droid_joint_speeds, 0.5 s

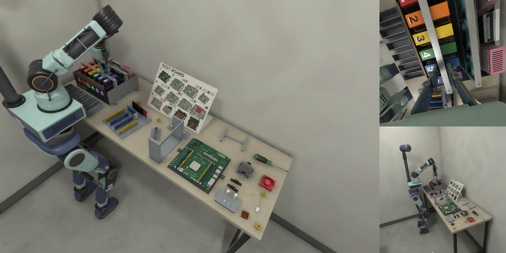R joints 34 55 70 117 -63 60 -20, 431 140 176, 0 0 -100, 100 0 0, 26. Torso joints 407. Base. Camera -302 -895 1009, 61 31 -73, 55 -83 11

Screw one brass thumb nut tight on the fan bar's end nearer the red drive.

[0.24, -0.06, 0.25, -0.03, 0.13, 0.20, -0.47, 0.69, -0.004, 0.000, 0.000, 0.000]
